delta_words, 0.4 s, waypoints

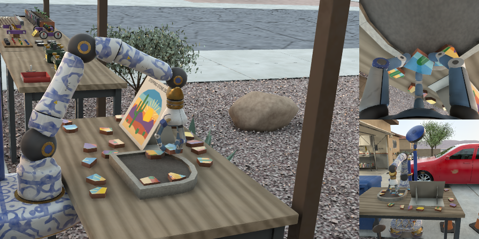R 12 631 1682, 1 100 0, -60 0 80, 45, tips 0 -28 146, 26 15 146, -28 16 146. Base. Camera 709, 2 30 95, 100 -6 0

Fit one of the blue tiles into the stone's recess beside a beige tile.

R left 7 down 9 away 4 ccw 4 close 15t500516494i478490491m522488491 B500500500
